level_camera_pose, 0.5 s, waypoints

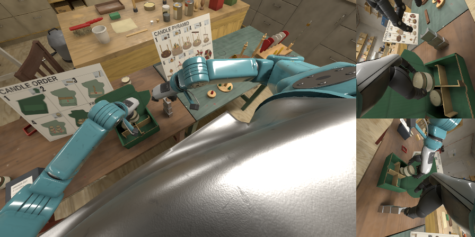R -58 431 315, -1 94 34, -100 0 -3, 35, tips 15 12 124, 15 81 125, 6 44 74. L -214 490 278, -31 94 10, -32 -1 -95, 32, tips 15 -13 124, 15 -76 125, 6 -45 63. Base. Camera 649, 0 89 46, 100 0 0
R485608329499594534400500497035t500500500i500500500m500500500 L446623320469594510468499405032t500500500i500500500m500500500 B500500500

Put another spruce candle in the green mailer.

R499599345499594533400500497035m500500499 L447629330470594513461500408017t501486498i501513498
